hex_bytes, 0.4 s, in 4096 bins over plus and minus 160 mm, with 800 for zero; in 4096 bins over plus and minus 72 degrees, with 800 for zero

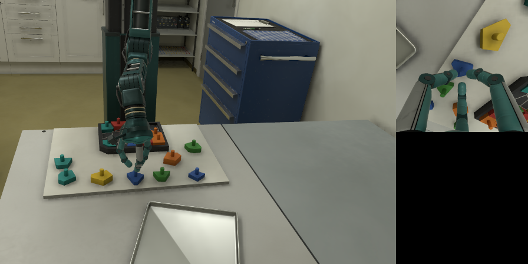R -131 620 942, 0 100 0, -36 0 93, 22, tips 0 -19 152, 16 10 152, -17 10 153. Base. Camera 691, 5 46 89, 99 -10 0

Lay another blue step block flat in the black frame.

7FD7FD83D800800800DAC800800800800800800800800800800800800
